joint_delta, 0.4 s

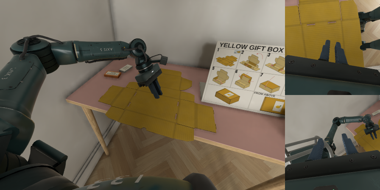R joints 113 20 -15 97 -68 95 46, 232 -55 599, 10 92 -37, 92 -23 -32, 50. L joints 97 45 -99 92 -60 67 -65, 492 127 100, -5 -50 -86, -97 24 -8, 15. Torso joints 298. Base. Head 24 41. Camera 107 33 434, 69 30 -66, 40 -92 0

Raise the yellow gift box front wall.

R479491396573405511467500 L484523499496507466550493 B500500500
